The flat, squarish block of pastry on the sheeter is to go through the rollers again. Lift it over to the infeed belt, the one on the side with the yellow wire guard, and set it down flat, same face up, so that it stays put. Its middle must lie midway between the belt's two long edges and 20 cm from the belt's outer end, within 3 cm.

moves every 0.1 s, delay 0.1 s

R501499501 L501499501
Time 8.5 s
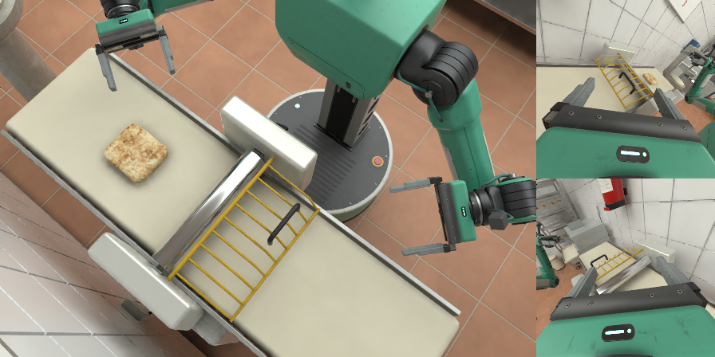C569 R435688373530522407405504470110e406750477 L558706305403522488481468593110e637778336

R501500500
R501502498501499501500
R502505495502497502500e497494499
R503509491504495504500e495492498
R503514488505493505500e495490495
R503518485507492506500e493487495
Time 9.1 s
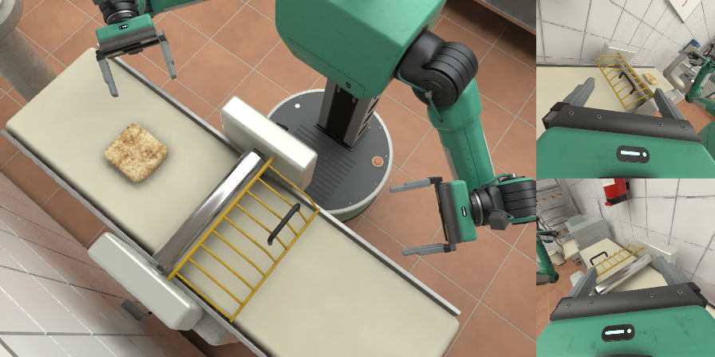C569 R436690371533525409406502467110e405748476 L558706305403522488481468593110e637778336

R502523483508491507500e492483495
R501527483509490508500e492482495
R500531484509489508500e492480495
R498534485510488508500e491478496
R494537487510488508500e492478495
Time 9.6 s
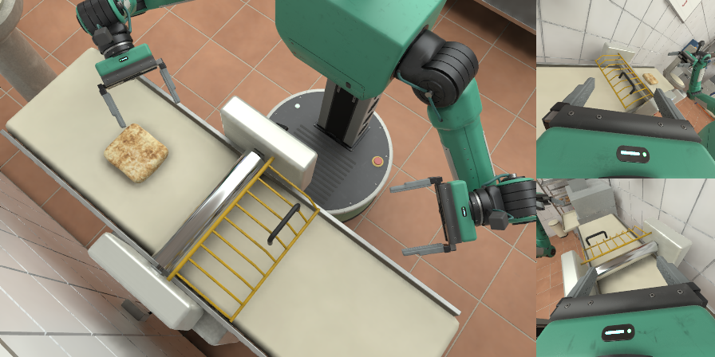C569 R437702361543543420413496451110e401739474 L558706305403522488481468593110e637778336

R491537491509489508500e493477498
R488539495509489507500e493475500
R484538499509490506500e494476501
R482536502509492505500e495478499
R481532504508493505500e496480500
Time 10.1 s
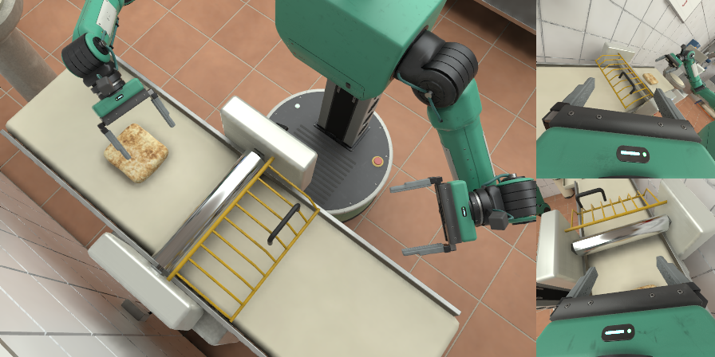C569 R431725355551563442428495431110e397726473 L558706305403522488481468593110e637778336

R480529507506494504500e497482501
R482525508505495503500e498485502
R483521509504496503500e499490502
R486516508503497502500e499490501
R490511506503498501500e499493499
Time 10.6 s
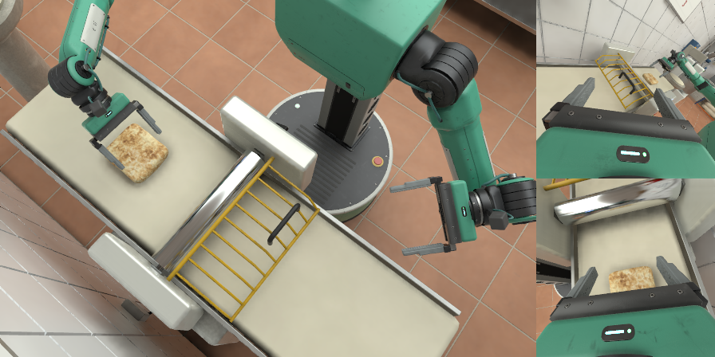C569 R421740358552572455436499423110e396717474 L558706305403522488481468593110e637778336

R494506504e499495498
Re500500499
hold
hold
hold
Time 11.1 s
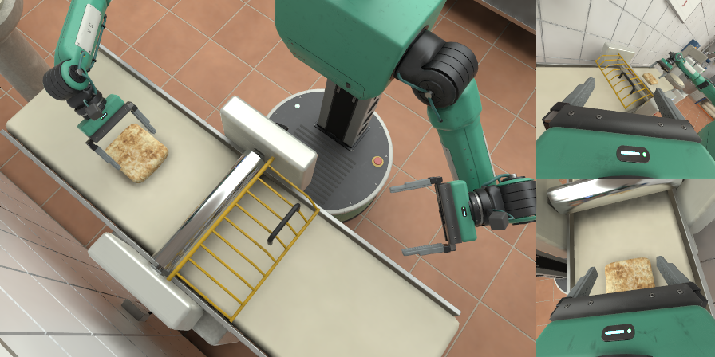C569 R417744360552574458437500422110e396715475 L558706305403522488481468593110e637778336

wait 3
R501498501
hold
R501498501
hold
hold
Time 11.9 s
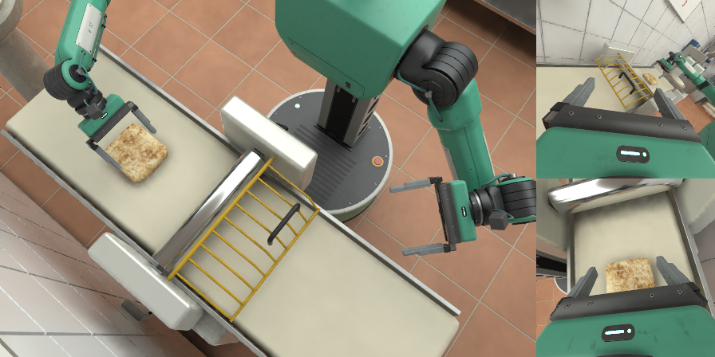C569 R418744360552574458437500422110e396715475 L558706305403522488481468593110e637778336

R507507496500500500482
R513516491500499500469
R518523487
R519526485500500500493
R519525486
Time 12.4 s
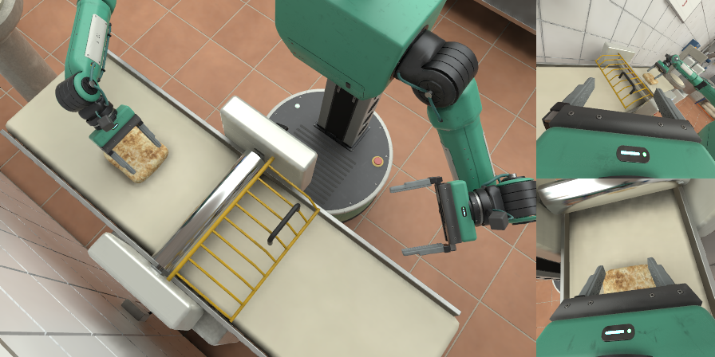C569 R423751355553574459438500422077e396718472 L558706305403522488481468593110e637778336

R517522488
R513516491
R508511495
R500506502e500500500
R492502509e499495507
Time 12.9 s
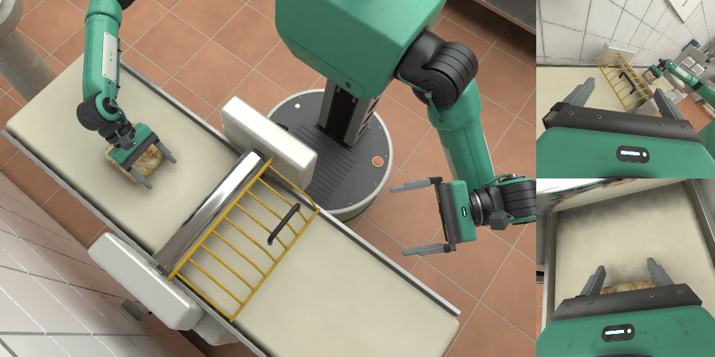C569 R430761350553574459438500422077e396723466 L558706305403522488481468593110e637778336

R485498513e500497511
R483499516
R479500520
R475500524
R470500529
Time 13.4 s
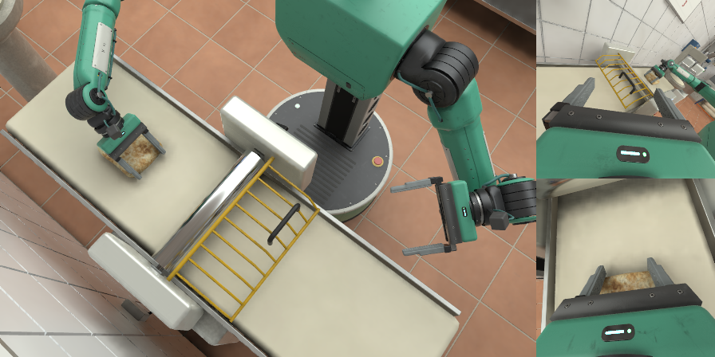C569 R423761356553574458438500422077e396722473 L558706305403522488481468593110e637778336

R467500532
R465500534500501501500
R464500534500504501500
R463500533500508500500
R461500532500512500500
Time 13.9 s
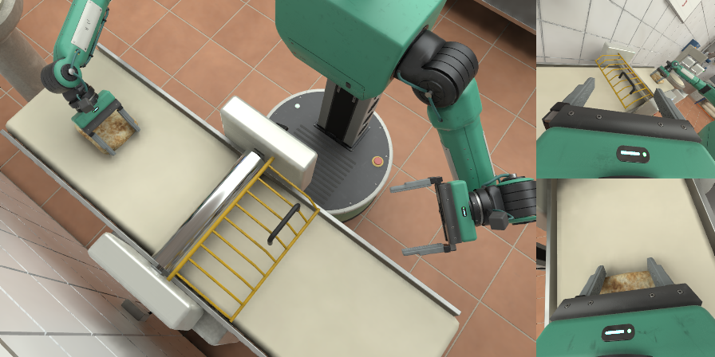C569 R402761374551574456434500424077e398719487 L558706305403522488481468593110e637778336

R460500530501515500500
R461500529501517500500e508490526
R462500528500517500500e508490524
R462500529500517501500e509490524
R464500529500516501500
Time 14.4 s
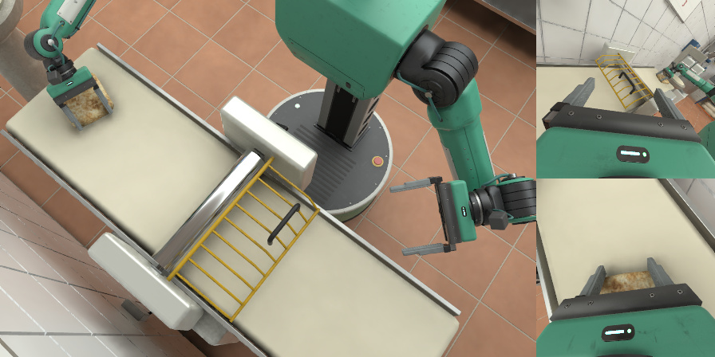C569 R381761389536574443415500447077e402715502 L558706305403522488481468593110e637778336

R464500530500516500500
R468500528500513500500
R473500526501510501500
R479500521501508501500
R483499518500506500500
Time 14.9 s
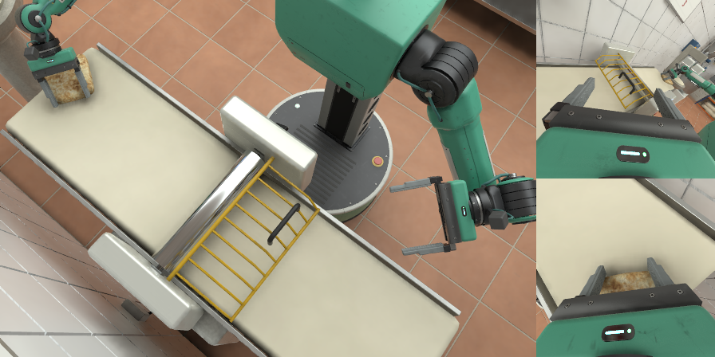C569 R364761402522574437406500467077e407711512 L558706305403522488481468593110e637778336

R488499513500504500500
R492497509500502500497
R496488506500502498500
R500477505499503494496
R503473505498504490500
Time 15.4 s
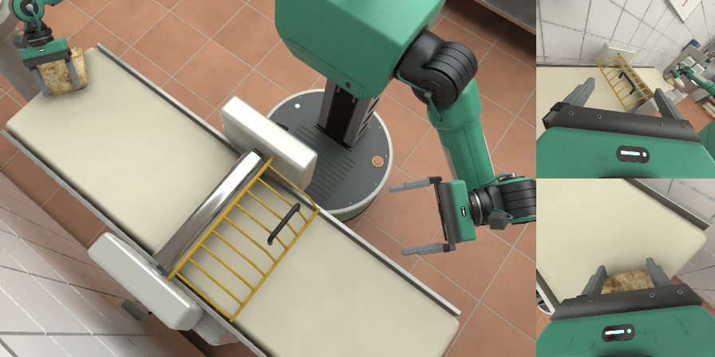C569 R357758409519574435403503475070e408710515 L558706305403522488481468593110e637778336

R502473507497506486495
R501478510497507484500
R501482513497507483494
R500486515497506484500
R500488517497506484496
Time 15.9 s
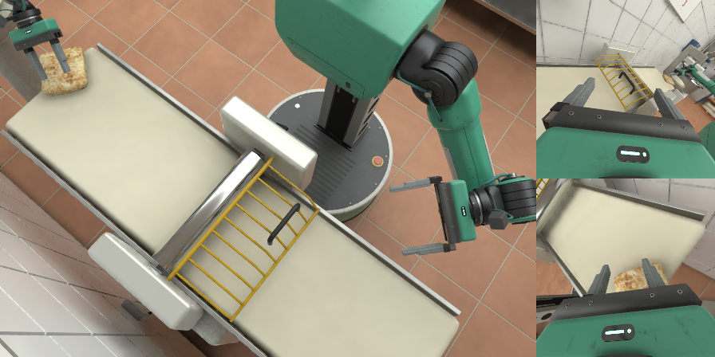C569 R358746414530564429405529486059e409708517 L558706305403522488481468593110e637778336

R499491518497507483500
R498492519497507483495
R497494520497507483500
R496496522497507484497
R495497522497507484500
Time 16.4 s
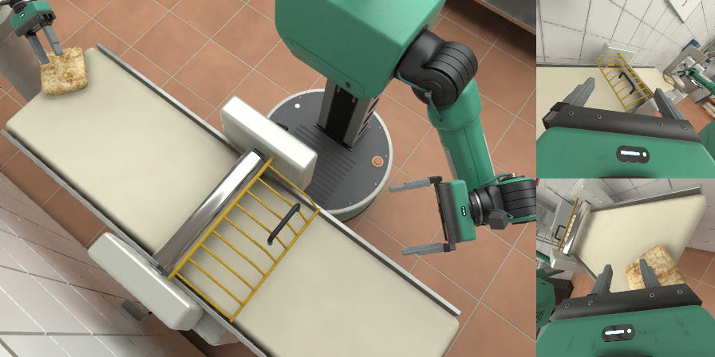C569 R356743425539549422418557495047e411707520 L558706305403522488481468593110e637778336

R495499522497507483500
R495500520497506483500
R495501520497506483497
R494501519497507484500
R494503518498507484500
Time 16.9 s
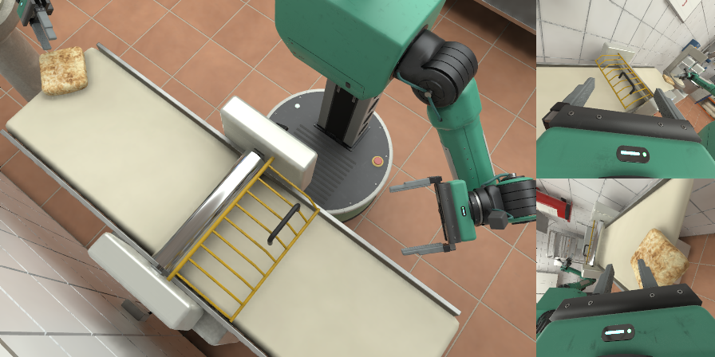C569 R352743436541531414440580501044e412707522 L558706305403522488481468593110e637778336

R494504516497507483500
R495507515497507483500
R495510513497507484500 L501500500
R495512511497507484500
R496516509497506483500
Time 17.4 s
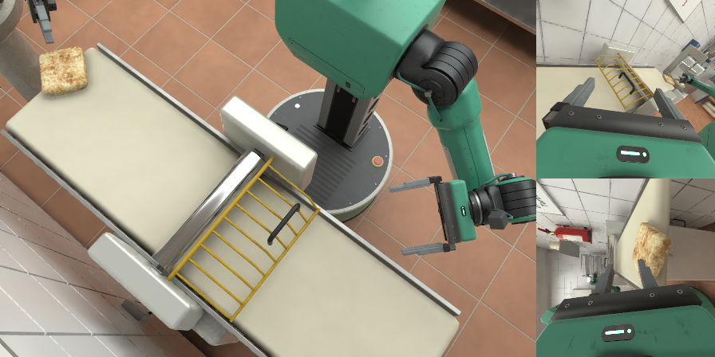C569 R348748444537515408469595503044e412709521 L558706305403522488481468593110e637778336

R496519507497506484500
R498520504498506486500
R499519502498505488500
R500516501499504491500
R501512499499503494500
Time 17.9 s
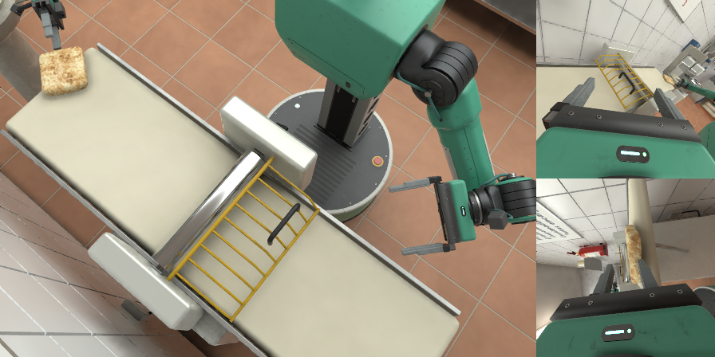C569 R346757447530502404494600501044e410714518 L558706305403522488481468593110e637778336

R501505499499502497500
R501501500
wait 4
R502498500
hold
R502498500
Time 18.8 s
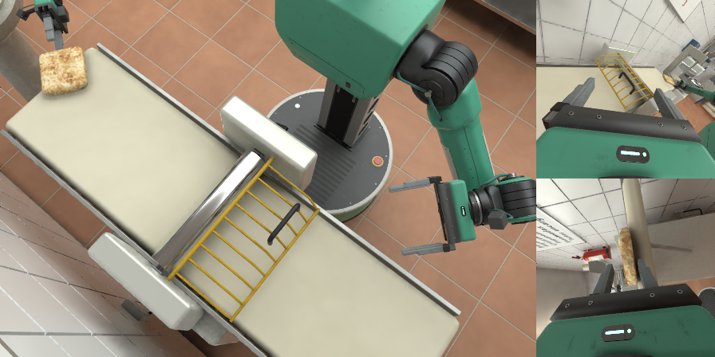C569 R345761447527500404500600500044e410715518 L558706305403522488481468593110e637778336

hold
hold
R502500491500498500497
R502501481500497500500
R503501475500498500497e493503489
R504501475500498500500e495502490
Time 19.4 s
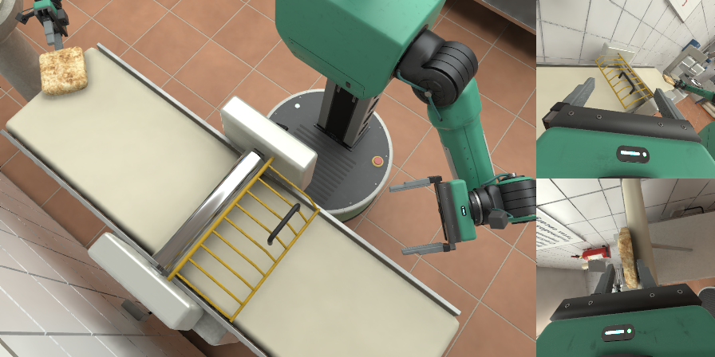C569 R346761443529500404500600500041e409717516 L558706306403522488481468593110e637778336

R505500480500499500497
R505500486
R503499493500500500497
hold
hold
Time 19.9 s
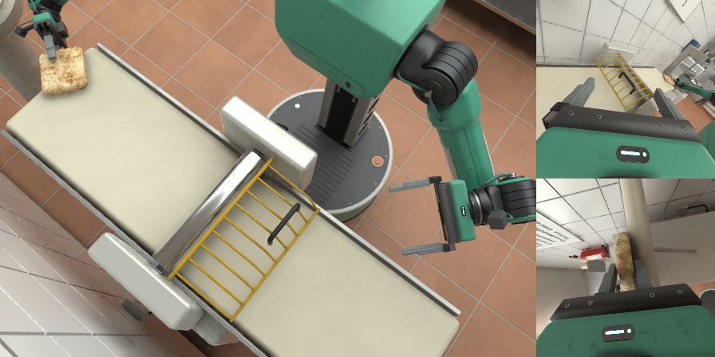C569 R348762433531500405500600500032e408717513 L558706305403522488481468593110e637778336

R502498501500500500497
hold
R501498500500500500497
R501499500
R501498500500500500497
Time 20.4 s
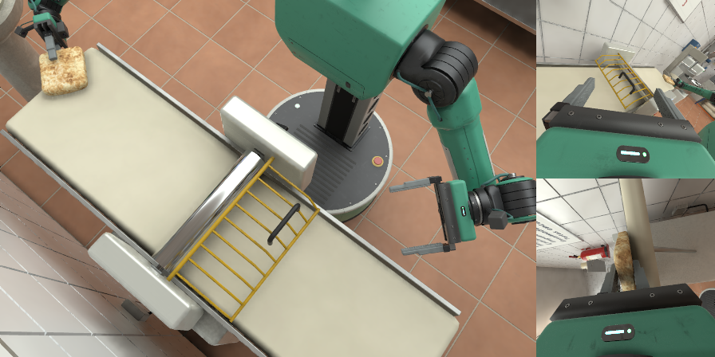C569 R348762433531500405500600500027e408717513 L558706305403522488481468593110e637778336

hold
R502498500500500501497
hold
R501497500500500500497
R501493500
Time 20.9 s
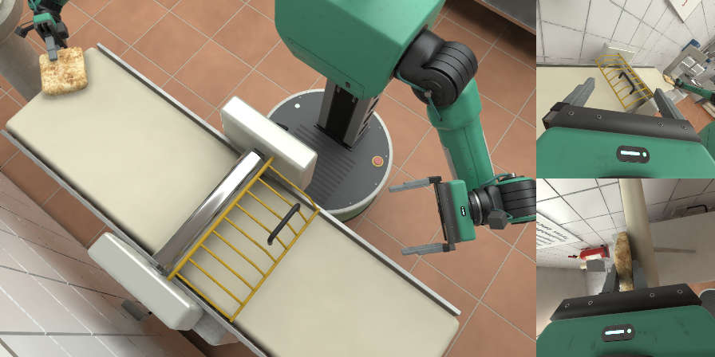C569 R348762433531500405500600500023e408717513 L558706305403522488481468593110e637778336

R501488500500500500497
R502480499
R502473498499500500497
R503465495
R504461492499500500497
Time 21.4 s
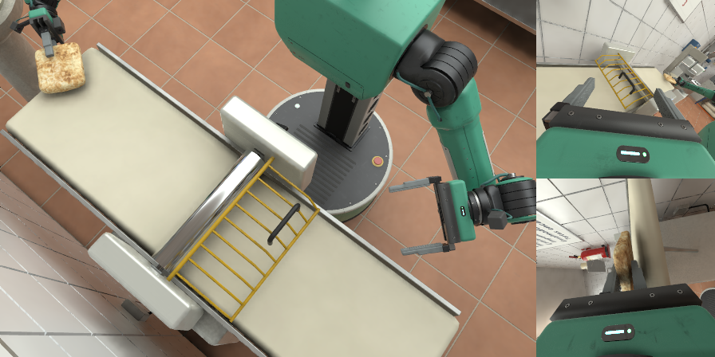C569 R348757433531501405500600501021e409714516 L558706305403522488481468593110e637778336

R505463489
R506471488
R504482492
R502493498499500499497
hold
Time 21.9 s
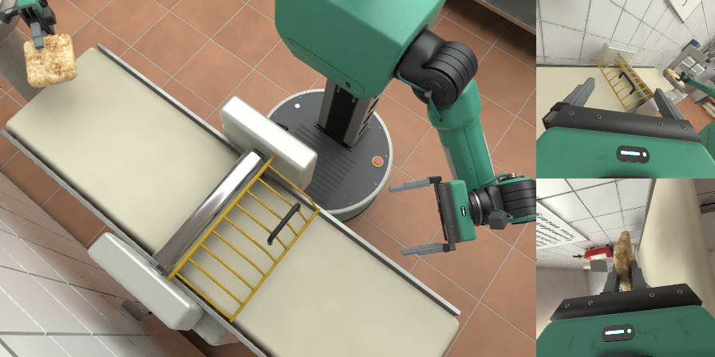C569 R350740428531501405499600501020e411709520 L558706305403522488481468593110e637778336

hold
hold
hold
R508493491500501500500
R515489482502501501500
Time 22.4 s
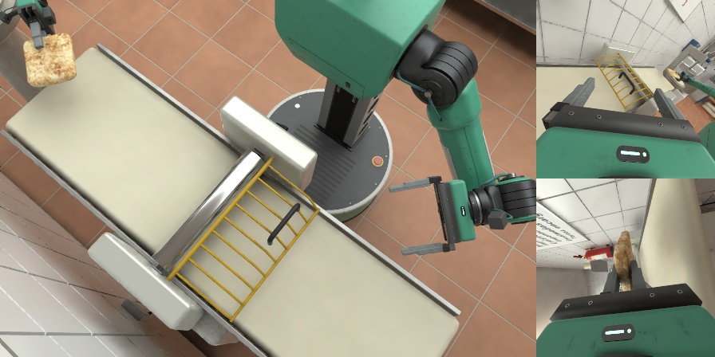C569 R350740427530501405500600501020e411709520 L558706305403522488481468593110e637778336

R521485475504501501500
R525484471504501501500
R530483467504500501500
R533481464505498502500
R535480463505497502500
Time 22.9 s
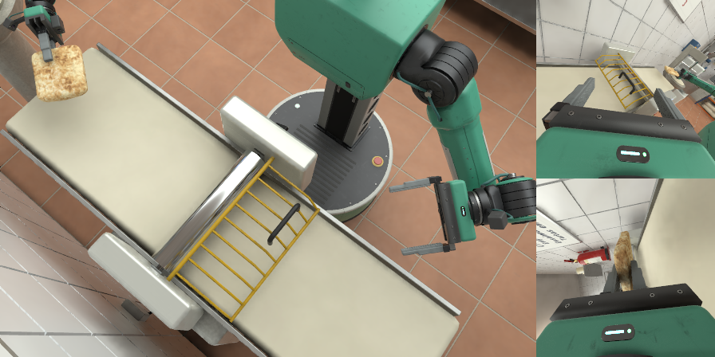C569 R363733412529510405497599510020e414705524 L558706305403522488481468593110e637778336

R537480462504497501500
R538481462503496501500
R538481463503495501500
R537482463503495501500
R538482463503495501500
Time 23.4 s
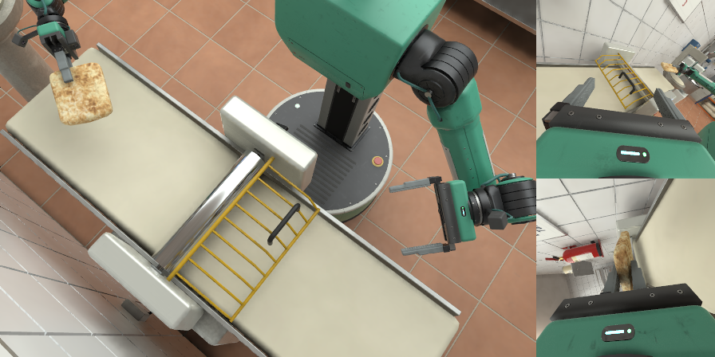C569 R380725394534519408493598517020e412706522 L558706305403522488481468593110e637778336

R539482463502495501500
R539482464501495501500e485505476
R539483465501494500500e485502474
R539484465501494500500
R540485464501495500500
